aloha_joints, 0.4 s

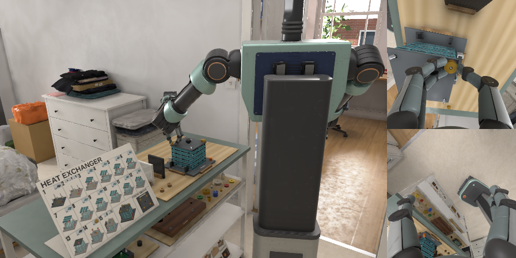R joints 36 -9 77 -9 -113 148, 583 -168 226, -1 0 -100, -83 -56 1, 126, tips 0 -80 143, 12 78 144, -12 79 144. L joints 12 43 82 42 -96 -115, 465 506 157, 0 0 -100, 34 94 0, 15, tips 0 17 145, 12 -16 146, -12 -14 146. Torso joints 917. Base. Camera -1007 158 759, 93 15 -33, 15 -99 -3
[0.211, 0.744, 1.432, 0.728, -1.676, -2.008, 0.12, 0.000, 0.017, 0.145, 0.012, -0.016, 0.146, -0.012, -0.014, 0.146, 0.623, -0.166, 1.343, -0.149, -1.973, 2.587, 1.00, 0.000, -0.080, 0.143, 0.012, 0.078, 0.144, -0.012, 0.079, 0.144, 0.917, 0.000, 0.000, 0.000]

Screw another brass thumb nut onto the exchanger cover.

[0.206, 0.745, 1.439, 0.731, -1.671, -2.879, 0.00, 0.000, 0.007, 0.141, 0.012, -0.008, 0.144, -0.012, -0.006, 0.143, 0.623, -0.166, 1.343, -0.150, -1.974, 2.587, 1.00, 0.000, -0.079, 0.143, 0.012, 0.079, 0.144, -0.012, 0.079, 0.144, 0.917, 0.000, 0.000, 0.000]
